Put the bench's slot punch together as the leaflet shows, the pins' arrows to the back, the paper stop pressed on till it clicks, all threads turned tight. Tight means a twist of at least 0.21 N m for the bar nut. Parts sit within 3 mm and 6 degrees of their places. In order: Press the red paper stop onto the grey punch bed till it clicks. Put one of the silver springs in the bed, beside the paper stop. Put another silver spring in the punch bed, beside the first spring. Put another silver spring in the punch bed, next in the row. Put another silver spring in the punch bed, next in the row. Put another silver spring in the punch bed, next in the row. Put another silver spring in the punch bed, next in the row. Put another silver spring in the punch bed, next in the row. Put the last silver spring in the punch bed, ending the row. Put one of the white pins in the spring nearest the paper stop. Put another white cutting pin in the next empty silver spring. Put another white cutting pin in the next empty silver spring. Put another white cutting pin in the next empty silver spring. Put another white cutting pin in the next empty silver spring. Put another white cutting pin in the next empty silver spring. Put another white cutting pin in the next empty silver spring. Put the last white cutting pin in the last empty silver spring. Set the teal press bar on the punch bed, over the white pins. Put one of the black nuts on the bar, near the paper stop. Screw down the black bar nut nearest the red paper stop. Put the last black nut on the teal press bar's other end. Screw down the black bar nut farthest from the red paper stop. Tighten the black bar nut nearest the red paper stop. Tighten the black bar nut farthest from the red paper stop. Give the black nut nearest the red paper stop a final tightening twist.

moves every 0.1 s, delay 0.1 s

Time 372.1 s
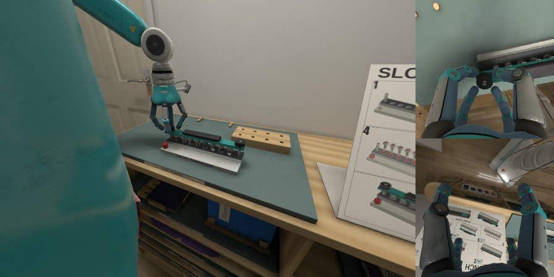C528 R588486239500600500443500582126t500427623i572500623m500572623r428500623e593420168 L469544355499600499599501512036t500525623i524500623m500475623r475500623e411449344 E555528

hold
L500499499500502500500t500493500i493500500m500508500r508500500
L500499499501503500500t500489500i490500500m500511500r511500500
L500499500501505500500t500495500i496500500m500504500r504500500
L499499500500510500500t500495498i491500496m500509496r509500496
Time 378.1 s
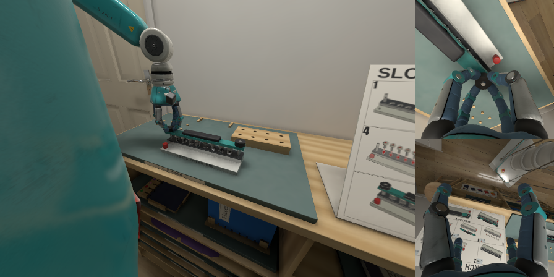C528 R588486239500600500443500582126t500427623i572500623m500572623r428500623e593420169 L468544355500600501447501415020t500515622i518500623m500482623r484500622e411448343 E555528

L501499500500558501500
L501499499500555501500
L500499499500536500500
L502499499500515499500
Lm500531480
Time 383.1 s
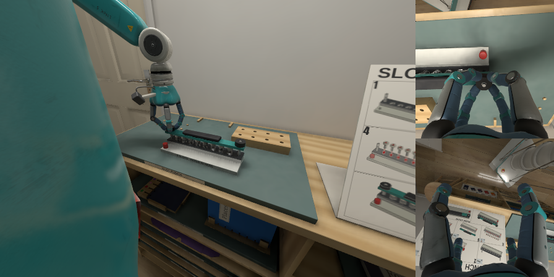C528 R588486239500600500443500582126t500427623i572500623m500572623r428500623e593420168 L468544355500600501404500471020t500515622i515500622m500481623r482500622e411447343 E555528

L501498500t500496498i493499497m500510497r509499497
L501496500t500500499i501500500m500499500r499500500
L501486500500498499500t500501499i502500500m500497500r498500500
L500475500500492499500t500502499i502500499m500496499r497500499e496485490
L496469501499479500500t500505500i505500500m500494500r495500500
L493469502499466500500t500515501i514500501m500487500r487500500
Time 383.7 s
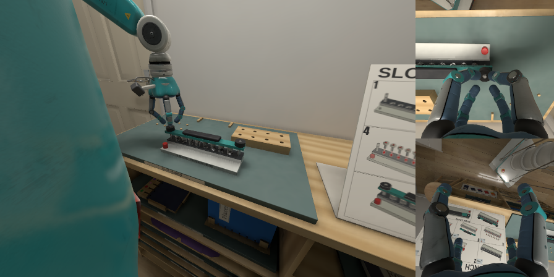C528 R588486239500600500443500582126t500427623i572500623m500572623r428500623e593420169 L468535355501600501409501458028t500519622i519500622m500477623r478500623e409442339 E555528

L489473506499460500500t500517501i517500501m500486500r485500500
L487478507500459500500t500514501i514500501r488500500
L485483508500459500500
L484485509499459500500i504500500
L483486510499459500500
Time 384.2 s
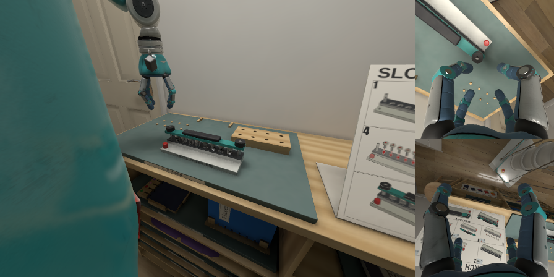C528 R588486239500600500443500582126t500427623i572500623m500572623r428500623e593420169 L462525359500600501456501410058t500536623i535500623m500464623r464500623e408433332 E555528

L482486510500459500500
L481485511500459500500
L480484511500461499500
L481485511500468499500
L485487509500477500500
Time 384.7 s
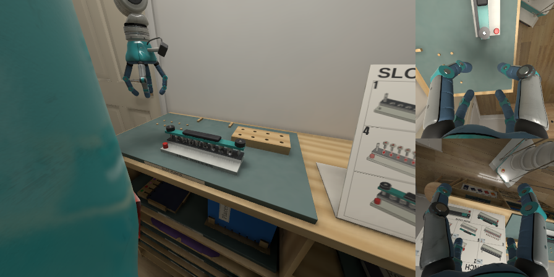C528 R588486239500600500443500582126t500427623i572500623m500572623r428500623e593420168 L452517365500600501534501406059t500536623i536500623m500463623r464500623e408424323 E555528

L491492505500488500500
L496497502500496500500
hold
L500499499
L502500498t500496500i496500500m500504500r504500500
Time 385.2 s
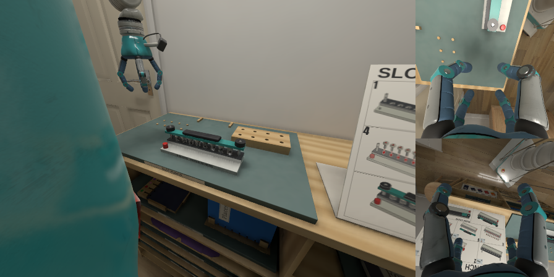C528 R588486239500600500443500582126t500427623i572500623m500572623r428500623e593420168 L450515367500600500544501410059t500536623i536500623m500463623r464500623e408423321 E555528

L510507494t500489500i489500500m500511500r510500500
L519516489t500496499i494500499m500505499r505500499
L527524484499500500500t500498500i498500500m500502500r502500500
L532528481t500497500i496500500m500504500r504500500
L533531480499500500500r503500501
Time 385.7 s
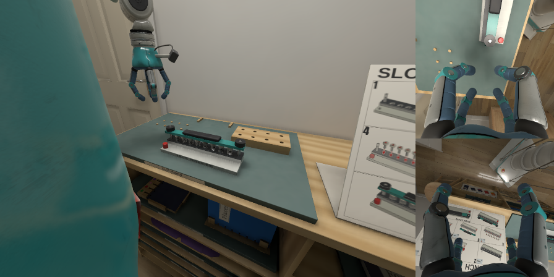C528 R588486239500600500443500582126t500427623i572500623m500572623r428500623e593420168 L461525360499600500544500410046t500530623i530500623m500470623r470500623e410429330 E555528

L529531482r504500500
L519530489t500497499i495500499m500505499r505500499
L509526495t500492497i489500496m500511496r511500496
L502514498t500498499i497500499m500503499r503500499
L500504499500500500500t500502501i503500501m500498501r498500501
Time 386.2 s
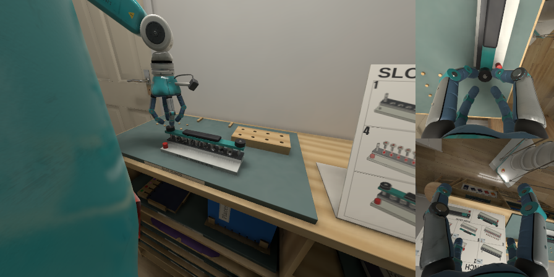C528 R588486239500600500443500582126t500427623i572500623m500572623r428500623e593420168 L469539355499600499544499410028t500522621i520500621m500480621r479500621e412444342 E555528

hold
Lm500496502
L499500500
L498507500
L497514500
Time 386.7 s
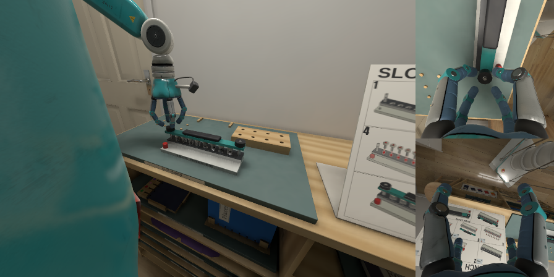C528 R588486239500600500443500582126t500427623i572500623m500572623r428500623e593420169 L469541355499600499544500410038t500526623i525500623m500475623r475500623e412446343 E555528

L498511500
hold
hold
hold
L499498500500498500500t500496500i496500500m500505499r503500500
L499499500500497500500t500489500i489500500m500512499r511500500
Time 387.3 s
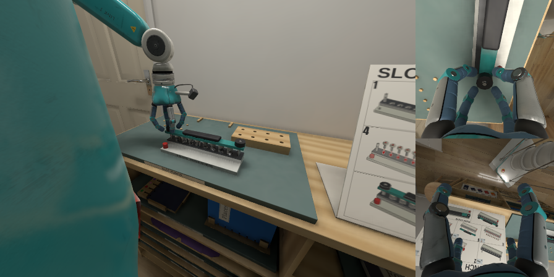C528 R588486239500600500443500582126t500427623i572500623m500572623r428500623e593420168 L469544355499600499544499410038t500526623i525500623m500475623r475500623e411448344 E555528

L500499499501495500500t500494500i495500500m500505500r505500500
L500499499501490500500t500493497i489500496m500512496r511500496
L499499500500473500500t500486492i478500487m500523487r521500488
L499499500499455500500t500477485i467500477m500533476r532500478
L500498499499447499500t500477485i468500477m500532476r531500478
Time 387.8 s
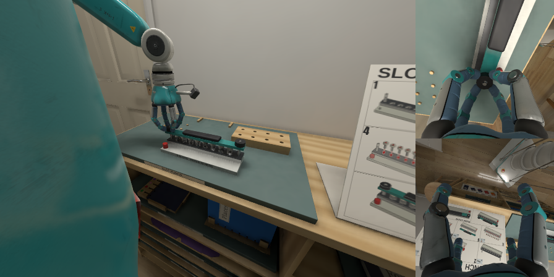C528 R588486239500600500443500582126t500427623i572500623m500572623r428500623e593420168 L469544355499600499569500427021t500518622i517500622m500484622r483500622e411448344 E555528

L500497499500445499500m500530478
L499497499500445500500i470500479
L499497499499443500500t500479487
L501497501500443499500t500476486i469500478m500528480r528500480
L501497501500443500500
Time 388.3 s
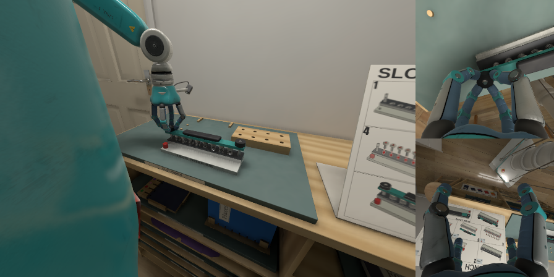C528 R588486239500600500443500582126t500427623i572500623m500572623r428500623e593420168 L468544355500600499598500518019t500519622i517500622m500486621r484500621e412447343 E555528

L501497500500443500500
L500498500500442500500t500478486i469501478m500530479r529501479
L500498503500443500500i468501477m500526481r527501481
L500498502499443499500t500476485i469501478r528501481
L499498501500443499500i470501478m500528479r528501480
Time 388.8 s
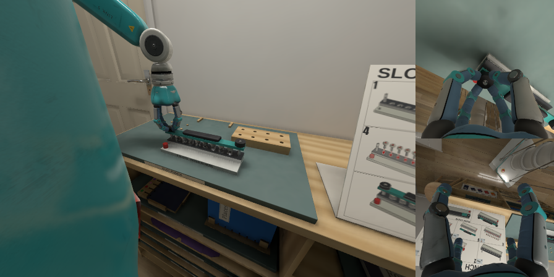C528 R588486239500600500443500582126t500427623i572500623m500572623r428500623e593420168 L469544355501600499547500588019t500518622i517500622m500485621r484500621e412447343 E555528

L499498500500443500500t500478487i469501478m500531478r530501479
L498498501500442501500t500476485i469501478m500528480r529501479
L499498501499447500500t500478486i470502479m500529479r530502479
L499498500500466500500i471502479r530502478
L499498500500485500500i470502479m500531478r530502478
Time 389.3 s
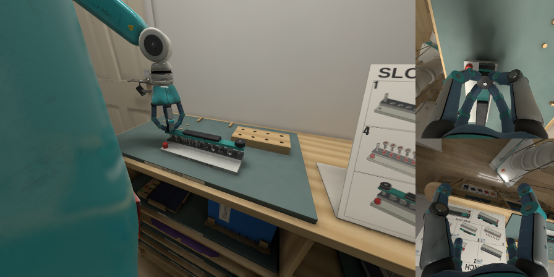C528 R588486239500600500443500582126t500427623i572500623m500572623r428500623e593420168 L469544355501600500447500585021t500518622i517500621m500483621r482500622e412446343 E555528

Li472502480m500529479r532502477
Lt500476485i474502482m500527481r533502477
Lt500481489i480502487m500521486r526502484
Lt500493497i493501496m500508496r510501496
L500496503t500501500i501500500m500499500r499500500
L502486502500497500500t500502500i502500500m500498500r498500500
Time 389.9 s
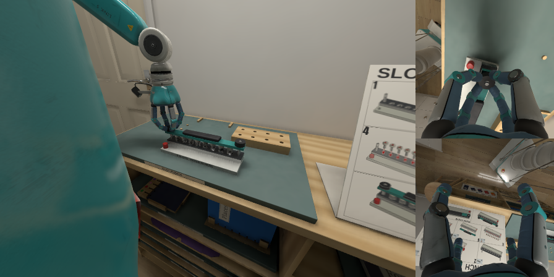C528 R588486239500600500443500582126t500427623i572500623m500572623r428500623e593420169 L469544354501600500442500582021t500520622i515500621m500485621r480500622e412446343 E555528

L507478500500497500500t500503500i503500500m500497500r497500500
L521481489500496500500i505500500m500495500r497500500
L536490481500494500500t500503500i507500501m500493501r497500500
L544496478500493500500t500502501i507500502m500493502r497500501e511564528
L546498478500493499500t500502501
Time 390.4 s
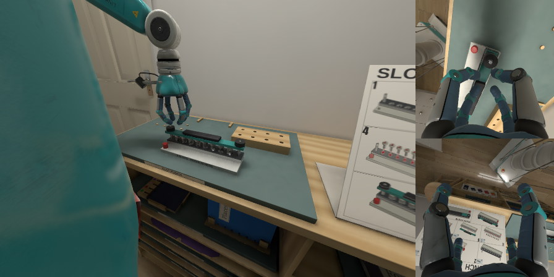C528 R588486239500600500443500582126t500427623i572500623m500572623r428500623e593420169 L480537350501600501436500577031t500524622i521500621m500479622r476500623e414459349 E555528

L547498477500493499500i503500501m500497501
L546499476500492500500t500501500r499500500
L545499477500492500500m500499500
L545499477500493500500i501500500m500499500
L541498478500495500500
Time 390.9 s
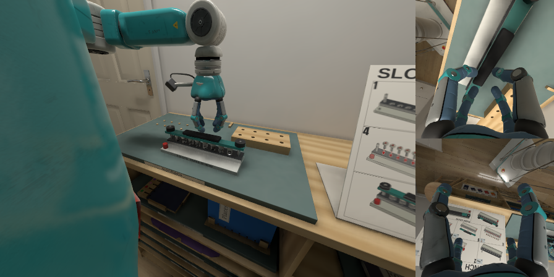C528 R588486239500600500443500582126t500427623i572500623m500572623r428500623e593420168 L505537338501600501426500567037t500525623i525500623m500475623r475500623e438486358 E555528

L536499481500496500500
L526503487500497500500
L516507491500498500500
L507505496
hold
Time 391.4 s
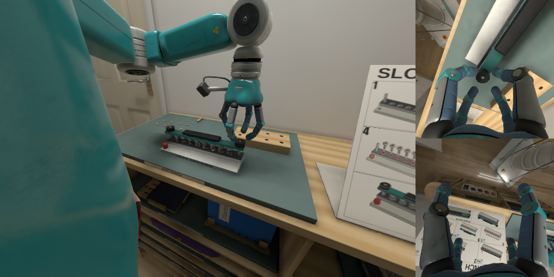C528 R588486239500600500443500582126t500427623i572500623m500572623r428500623e593420168 L520539330500600501422500562038t500525623i525500623m500474623r474500623e454494357 E555528

L499499499500500499500
hold
L499500500
L500507500
L500514499
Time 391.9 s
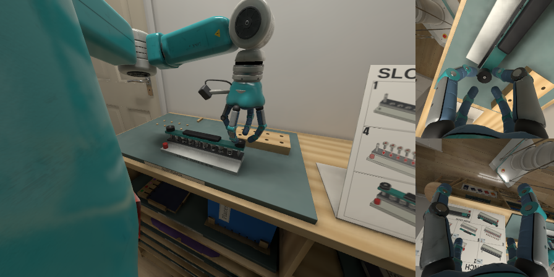C528 R588486239500600500443500582126t500427623i572500623m500572623r428500623e593420168 L520540330501600501422500562038t500526623i526500623m500474623r474500623e453495357 E555528

L500511499
hold
hold
hold
L499498499500501501500t500495500i492500500m500505500r505500500
L500498500499503501500i491500500
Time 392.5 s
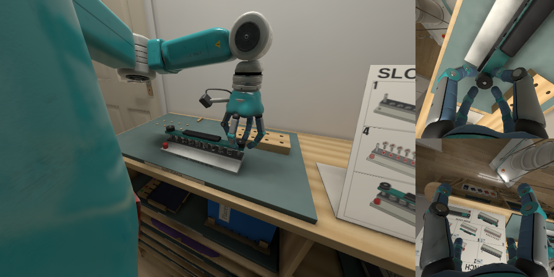C528 R588486239500600500443500582126t500427623i572500623m500572623r428500623e593420168 L520544330501600501422500562038t500525623i525500623m500474623r474500623e453496357 E555528

L500499500499505501500i496500500r505500500
L500499500500510501500t500495500i495500500m500505500r505500500
L499499500500528501500t500495500i500500499m500505500r505500500
L499498500500545500500t500499499i498500499m500501499r502500499
L500498500500553500500t500497498i492500497m500506497r507500497
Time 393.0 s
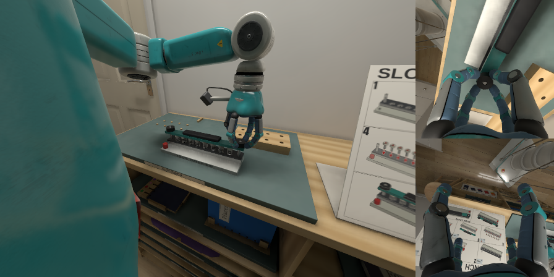C528 R588486239500600500443500582126t500427623i572500623m500572623r428500623e593420168 L520544330499600500445500584024t500518623i519500623m500481623r481500624e454494357 E555528

L500499499501556500500t500494496i487500494m500512494r511500494
L500499499501556500500t500491496i484500493m500515493r515500493
L499498500500556500500t500490495i484500492r515500492
L499498500500556500500t500489495i483500492m500514493r515500492
L499498500501557500500t500489494i482500490m500516492r517500491
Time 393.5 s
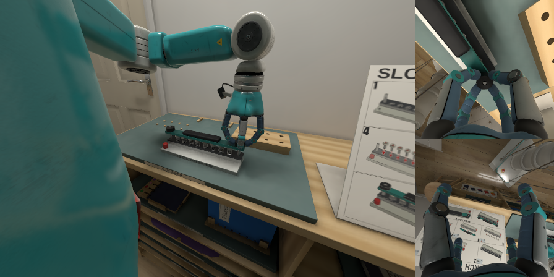C528 R588486239500600500443500582126t500427623i572500623m500572623r428500623e593420168 L520544330499600500542500591022t500518622i518500622m500482622r483500622e454491358 E555528

L500498500501557500500
L500498500501556500500
L500498500500556500500
L500498500500556500500
L500498500501556500500
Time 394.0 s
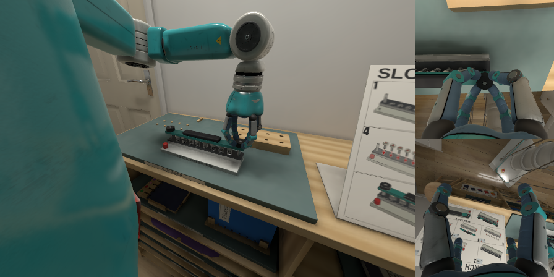C528 R588486239500600500443500582126t500427623i572500623m500572623r428500623e593420168 L520544330500600500599500510022t500517622i518500622m500482622r483500622e454488359 E555528

L500498500501556500500
L500498500500556500500
L500498500500557500500
L500498500501556500500
L500498500501556500500
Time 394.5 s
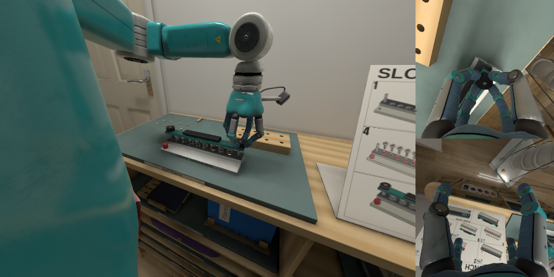C528 R588486239500600500443500582126t500427623i572500623m500572623r428500623e593420168 L520544330500600500568500426022t500517622i517500622m500482622r483500622e454485359 E555528

L500498500500556500500
L500498500500556500500
L500498500501556500500e501493501
L500498500501557500500
L500498500500556500500
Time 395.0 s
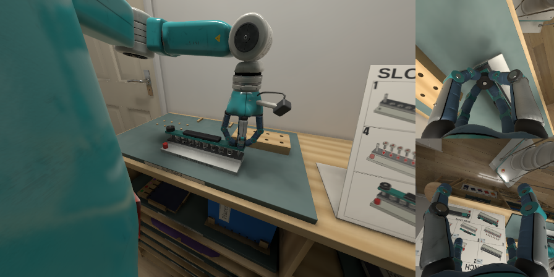C528 R588486239500600500443500582126t500427623i572500623m500572623r428500623e593420168 L520544330501600500462500407022t500518622i517500622m500483622r483500622e454482360 E555528

L500498500500557500500
L500498499501556500500
L500498499501556500500
L500498499500556501500
L500498500500553501500
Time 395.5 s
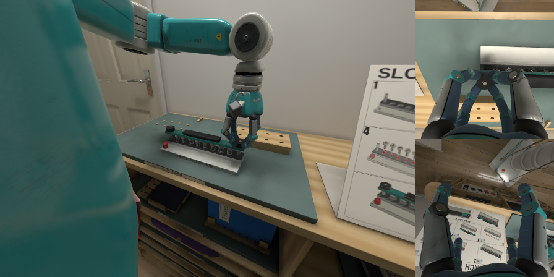C528 R588486239500600500443500582126t500427623i572500623m500572623r428500623e593420168 L520544330500600499403500474022t500518622i518500622m500483622r483500622e455480360 E555528

L500498499500533500500
L499498499500513500500t500489495i482501490r517501491
Li482501490r517501491
Li482501490r517501491
Li482501490r517501491
